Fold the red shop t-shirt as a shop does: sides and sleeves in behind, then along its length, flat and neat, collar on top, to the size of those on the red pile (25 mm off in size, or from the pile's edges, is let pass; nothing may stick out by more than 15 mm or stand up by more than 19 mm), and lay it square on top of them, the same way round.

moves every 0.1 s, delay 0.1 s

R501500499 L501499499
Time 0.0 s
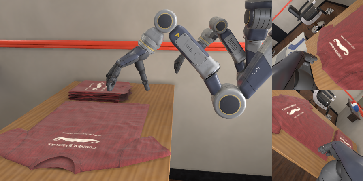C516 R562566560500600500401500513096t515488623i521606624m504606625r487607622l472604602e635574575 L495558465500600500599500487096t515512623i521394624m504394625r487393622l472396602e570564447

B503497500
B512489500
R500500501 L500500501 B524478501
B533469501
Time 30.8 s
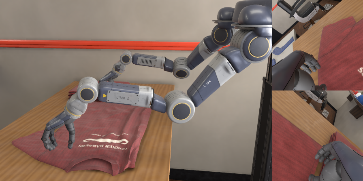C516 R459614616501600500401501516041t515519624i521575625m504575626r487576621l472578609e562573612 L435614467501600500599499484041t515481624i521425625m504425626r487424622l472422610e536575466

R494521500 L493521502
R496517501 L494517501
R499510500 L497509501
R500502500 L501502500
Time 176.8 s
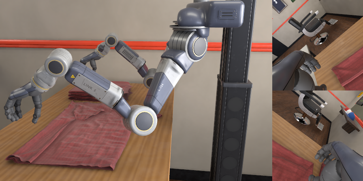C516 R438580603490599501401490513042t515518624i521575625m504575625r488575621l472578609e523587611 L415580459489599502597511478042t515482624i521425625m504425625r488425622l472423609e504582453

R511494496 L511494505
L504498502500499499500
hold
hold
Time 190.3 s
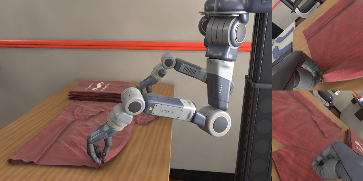C516 R511609575501600500401501513000t515545623i522553626m504548624r488551622l472553609e607589576 L471618457501600500599499488000t515461625i522448626m504447626r487453622l472452609e567590469

hold
R504500500t500498500i500499499m499505502r500502500l500502500
R508501500t500488501i501512502m499510501r499511501l497510501
R510502500500500501500t500477501i501518501m499519502r500517501l499516501
R512503500t500476501i500516500m500524501r500518500l500518500
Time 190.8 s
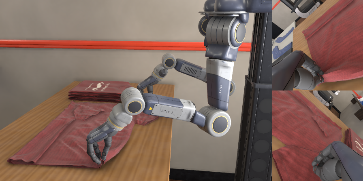C516 R513609575501600500401501513004t515538623i522559627m503555625r487557622l471559610e611588574 L471618457501600500599499488000t515461625i522448626m504447626r487453622l472452609e567590470

R513505500t500483500i499514498m501517500l501513500
R513506500r500509499l501509499
R512507499i499505499l501505499
R511508499t501500500
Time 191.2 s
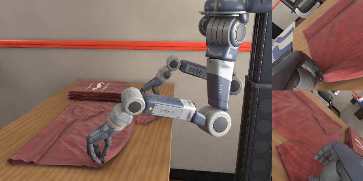C516 R518612574500600500401500513043t515518624i521576626m503575626r487575622l472576609e618585570 L471618457501600500599499488000t515461625i522448626m504447626r487453622l472452609e567590470

R510509499
R509509499500500501500i500499500
R507510500
R506511500
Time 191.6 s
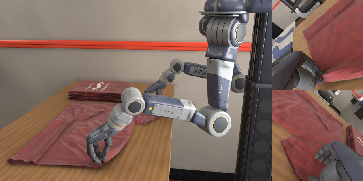C516 R522615574500600500401500512042t515518624i521575625m504576626r487576622l473577609e624581567 L471618457501600500599499488000t515461625i522448626m504447626r487453622l472452609e567590469

R505512500
R504511500
R503509500
R502507500
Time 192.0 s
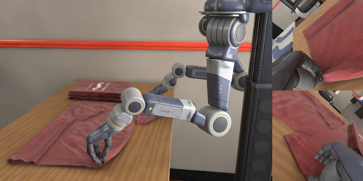C516 R523620574500600500401500513042t515518624i521575625m504576626r487576622l473577609e627580566 L471618457501600500599499488000t515461625i522448626m504447626r487453622l472452609e567590469

hold
R501501500
hold
hold
hold
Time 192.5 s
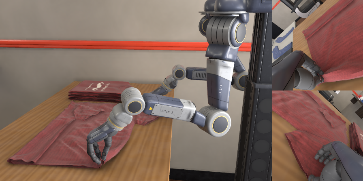C516 R523622574500600500401500513042t515518624i521575625m504576626r487576622l473577609e627580566 L471618457501600500599499488000t515461625i522448626m504447626r487453622l472452609e567590469

R501501500
hold
R501501501
R501502501
R501503500
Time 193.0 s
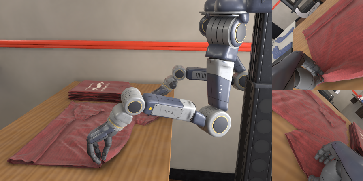C516 R523623574499600500401499513042t515518624i521575625m504576626r487576622l473577609e627580566 L471618457501600500599499488000t515461625i522448626m504447626r487453622l472452609e567590469

hold
R501501500
hold
R501502501m501500500
Rt500500501
R501502500m501500500
Rt499501501
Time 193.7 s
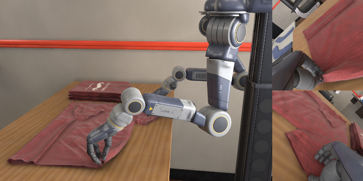C516 R523623574499600500401499513042t515518625i521575625m504575625r487576622l473577609e627580566 L471618457501600500599499488000t515461625i522448626m504447626r487453622l472452609e567590469

Ri500501500
hold
Rt500506500i500496500m499496500r500496500l500495500
Ri500495500m499495500r500495500l500494500
Rt500507499i500495500r500495500l500494500
Rt500507499i500495500m500495500r500495500l500495500
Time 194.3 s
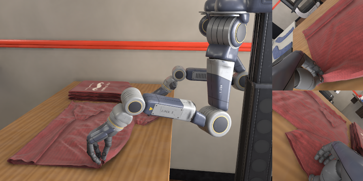C516 R523623574500600500401500513034t515522625i521571625m504571625r487571622l473572609e627580566 L471618457501600500599499488000t515461625i522448626m504447626r487453622l472452609e567590469

Ri500495500m500495500r500495500l500495500
Rt500504500i500495500m500495500r500495500l500495500
R502503501t500504500i500494500m500495500r500495500l500495500
Ri500494500m500495500r500495500l500495500
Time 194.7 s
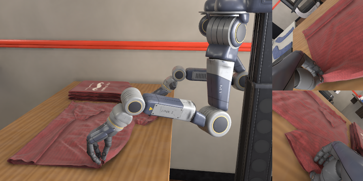C516 R523623574499600500401499513025t515526624i521566626m504566625r487566622l473567609e627580566 L471618457501600500599499488000t515461625i522448626m504447626r487453622l472452609e567590469

Rt500504500i500494500m500495500r500495500l500496500
Rt500504500i500494500m500495500r500495500l500496500
Rt500505500i500493500m500495500r500495500l500496500
R502504500t500505500i500493500m500495500r500495500l500496500
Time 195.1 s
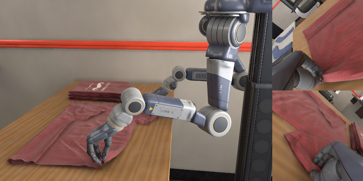C516 R523623574499600500401499513015t515530624i521560626m504561625r487560622l473561609e627580566 L471618457501600500599499488000t515461625i522448626m504447626r487453622l472452609e567590469

Rt500505500i500492499m500494500r500495500l500496500
Rt500505500i500492499m500494500r500495500l500496500
R503503500t500505500i500492499m500494500r500495500l500496500
Rt500506500i500493499m500494500r500495500l500495500
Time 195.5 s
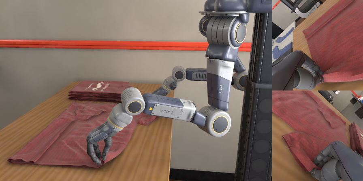C516 R523623574499600500401499513002t515536625i522552626m504554626r487553622l473555609e627580566 L471618457501600500599499488000t515461625i522448626m504447626r487453622l472452609e567590469

Rt500506499m500494499r500495500l500495500
Rt501508498i499494498m501497499r500496500l500495500
Rt503523491i498487494m501494496
Rt505534483i497480490m501490494
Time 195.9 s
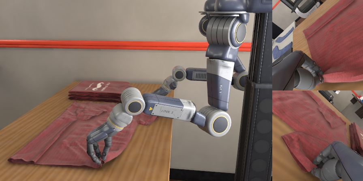C516 R523623574499600500401499513000t515537625i522550626m504551626r487548622l473550609e627580566 L471618457501600500599499488000t515461625i522448626m504447626r487453622l472452609e567590469

Rt505538480i496478489m501489494
hold
hold
hold
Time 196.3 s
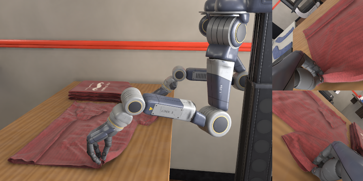C516 R523623574499600500401499513000t515538625i522551626m504550625r487547622l473549609e627580566 L471618457501600500599499488000t515461625i522448626m504447626r487453622l472452609e567590469

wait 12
R501503501
R498500501 L500499501
R495496501
R492491502 L500498501
R490488502 L500498500
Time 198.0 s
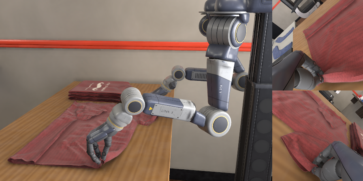C516 R522622574500600500401500512000t515538625i522551626m504550625r487547622l473549609e624581567 L471618457501600500599499488000t515461625i522448626m504447626r487453622l472452609e567590469

R489486502 L500497500
R488486502 L500497500
R487485502 L499497500
R486484502500499499500 L498498500
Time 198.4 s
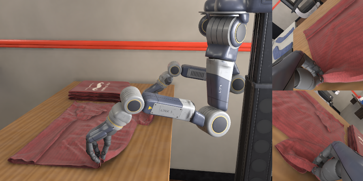C516 R516616575500600500401500513000t515538625i522551626m504550625r487547622l473549609e617585571 L470617457501600500599499488000t515461625i522448626m504447626r487453622l472452609e566590469

R485483502 L497497501500500501500
R484483503 L497496501
R483483503 L497496500
R482482503 L497496500
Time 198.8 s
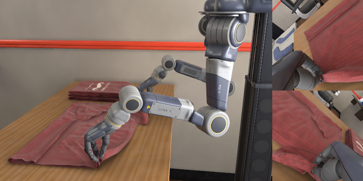C516 R509609576500600500401500512000t515538625i522551626m504550625r487547622l473549609e604590578 L469616457500600500599500488000t515461625i522448626m504447626r487453622l472452609e565590468

R481482503 L497496501
R480481503 L497496501
R479481503 L496495500
R479480504 L494494501
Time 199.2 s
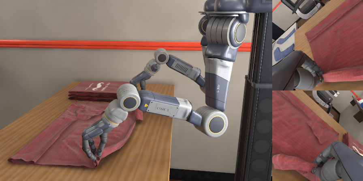C516 R500601577500600500401500512000t515538625i522551626m504550625r487547622l473549609e589591586 L467614458500600500599500488000t515461625i522448626m504447626r487453622l472452609e562589466

R478478504 L493493501
R476477504 L492493501
R476477504 L491492501
R476478504 L491492501
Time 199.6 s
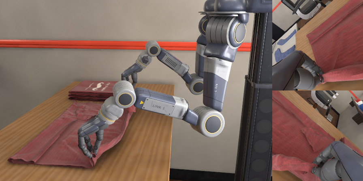C516 R489591579500600500401500512000t515538625i522551626m504550625r487547622l473549609e571588594 L463611458500600500599500488000t515461625i522448626m504447626r487453622l472452609e558588464

R475481504 L491493501
R474485504 L490494502500501501500
R474491504 L490496502
R475496504 L491497501
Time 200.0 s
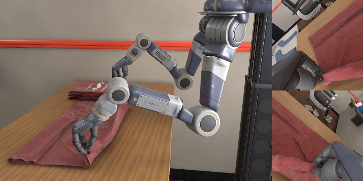C516 R478584580501600500401501512000t515538625i522551626m504550625r487547622l473549609e558582598 L458609458500600500599500487000t515461625i522448626m504447626r487453622l472452609e554587462

R475503504 L492500501
R474508504500500502500 L491501502
R474513504e492493504 L491502502
R474516504 L492503502
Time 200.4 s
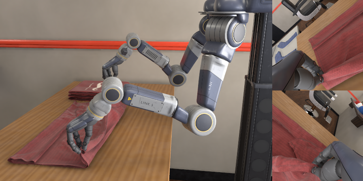C516 R466586582500600500401500512000t515538625i522551626m504550625r487547622l473549609e553579599 L454609459500600500599500487000t515461625i522448626m504447626r487453622l472452609e551585461

R475518505500501502500 L492504502
R476518504 L492504502
R477518504500500502500 L493504501
R479517503 L493504501
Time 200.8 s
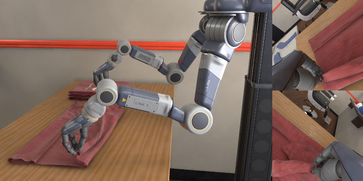C516 R454594583498600500401499512000t515538625i522551626m504550625r487547622l473549609e549576599 L450611460500600500599500487000t515461625i522448626m504447626r487453622l472452609e549584460

R480516503500500502500 L494503501
R481515504 L494503502
R483515503501500502500 L495504502
R484515502501500503500 L495504501
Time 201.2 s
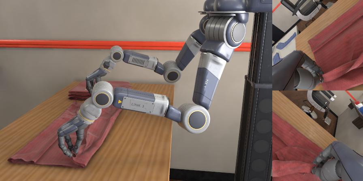C516 R445602585497600500401497512000t515538625i522551626m504550625r487547622l473549609e546574599 L447613460500600500599500487000t515461625i522448626m504447626r487453622l472452609e546583460

R485515503 L495503501
R486514503500500502500 L496503501
R487514502 L496504502
R488513502 L496504502
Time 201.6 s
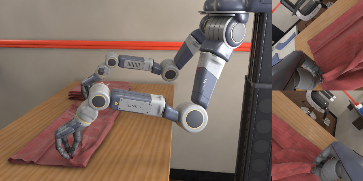C516 R438609586494600501401494512000t515538625i522551626m504550625r487547622l473549609e542572598 L444615461500600500599500487000t515461625i522448626m504447626r487453622l472452609e545582460

R490512503500500501500 L497503501
R491510502500500502500 L498502501
R493509501 L498501501
R494508502 L498501501
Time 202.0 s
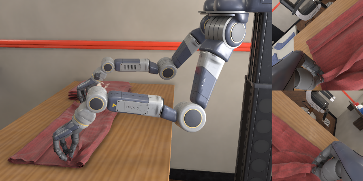C516 R433614586493600501401493511000t515538625i522551626m504550625r487547622l473549609e540570596 L442617461500600500599500487000t515461625i522448626m504447626r487453622l472452609e544582460

R497504502
R500501500500500501500 L501500500
hold
hold
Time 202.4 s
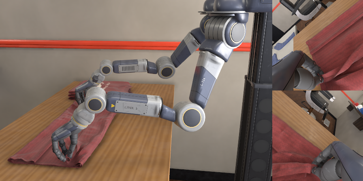C516 R431616587492600501401492512000t515538625i522551626m504550625r487547622l473549609e539569596 L442618461500600500599500487000t515461625i522448626m504447626r487453622l472452609e544582460

hold
hold
R501499501
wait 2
R500500501 L500500501
R498501501500501500500 L500501501
R496502501 L499501501
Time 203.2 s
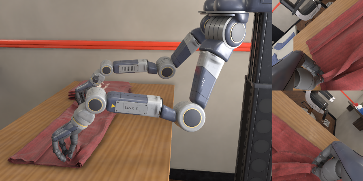C516 R431616587492600501401492512000t515538625i522551626m504550625r487547622l473549609e538568596 L442618461500600500599500487000t515461625i522448626m504447626r487453622l472452609e543582460

R495503502 L498502501
R495502502 L498502501
R496502502 L499502500500499500500
L500501500
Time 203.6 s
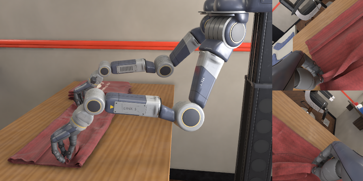C516 R428618588492600501401492512000t515538625i522551626m504550625r487547622l473549609e536566595 L440619461500600500599500488000t515461625i522448626m504447626r487453622l472452609e543581460

L500500501500500500500
R501499500 L501499501
hold
hold
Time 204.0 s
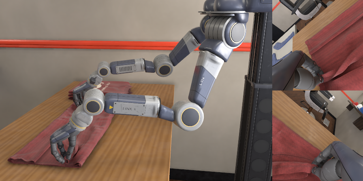C516 R428618588492600501401492512000t515538625i522551626m504550625r487547622l473549609e536566595 L440619461500600500599500488000t515461625i522448626m504447626r487453622l472452609e542581460

Rt505535482i496478490m500491495 Lt505462480i497521490l500499500
Rt503520491i498491496m500501498r499509501l497508502 Lt503477489i498510495m500503496r499492501l497492501
Rt501494499i499514501m500514501r498524502l497521502 Lt500504498i499490499m500490498r499479501l498479501
Rt501476500i500526500m501526501r498533501l499528501 Lt500520499i500480500m500476500r500475501l501473500
Rt501470501i499526500m500522500r500524499l501521499 Lt500525500i500475500m501480500r500478500
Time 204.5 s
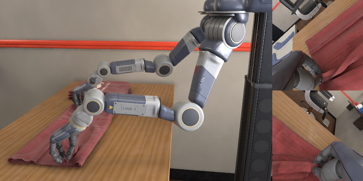C516 R428618588492600501401492512015t515533624i522562626m504564626r485569624l470568611e536566595 L440619461500600500599500488012t515465624i521439625m504436625r487435623l470433611e542581460

Rt500478500i499519498m500514499r502510498 Li500483500r501489498l503491499
Rt500493500i499508499m500508500r502503498l502507498 Lt500508500i500494499l501496499
Rm500505500 Lt500501500
Rm500503500 Li500501500r500499500
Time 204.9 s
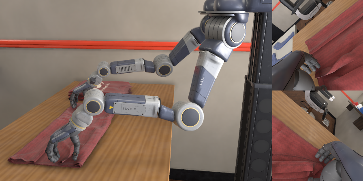C516 R428618588492600501401492512052t515513624i521580625m504580625r487580621l472582609e536566595 L440619461500600500599500488045t515484624i521423625m504423625r487424621l473422609e542581460

hold
hold
L501499500
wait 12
R499499500500501502500 L499499501
R496498499 L497499502
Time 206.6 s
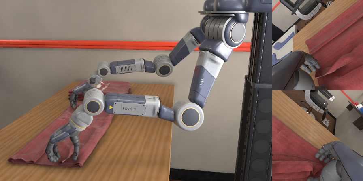C516 R427618588491600501401491513052t515513625i521581625m504581625r487581621l473583609e536566595 L440619461500600500599500488045t515483624i521424625m504423625r487423621l473421609e542581460

R494498498501500502500 L495499503
R493498497501499503500 L493499503
R493499497500500504500 L492500503
R491498498500500505500 L492500503
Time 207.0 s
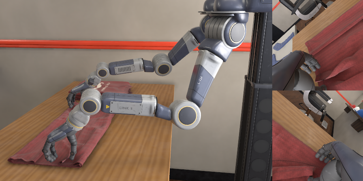C516 R423618586487599502402487513052t515513625i521581625m504581625r487581621l473583609e534564594 L437620463500600500599500488045t515483624i521424625m504423625r487423621l473421609e539579460

R490498497501500505500 L492499504
R490498497501500505500 L492499504
R490498497500500505500 L491499504
R490497497500500505500 L490499504
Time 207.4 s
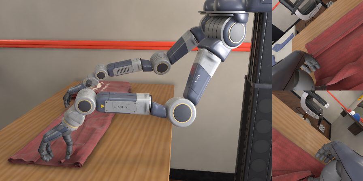C516 R417617585479598503403478512052t515513625i521581625m504581625r487581621l473583609e531562592 L432620464500600500599500488045t515483624i521424625m504423625r487423621l473421609e535577460

R490498496501500504500 L491500504
R491498497501500504500 L492499503
R492498497500500504500 L493499503
R493498498500500504500 L494499503
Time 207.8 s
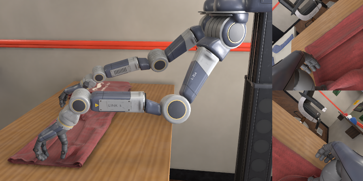C516 R412617583473596503404473512052t515513625i521581625m504581625r487581621l473583609e528557589 L428620465500600500599500488045t515483624i521424625m504423625r487423621l473421609e531575460

R495498498501500503500 L495500503
R497498499500500502500 L496499502
R500498500
R502498500500500501500
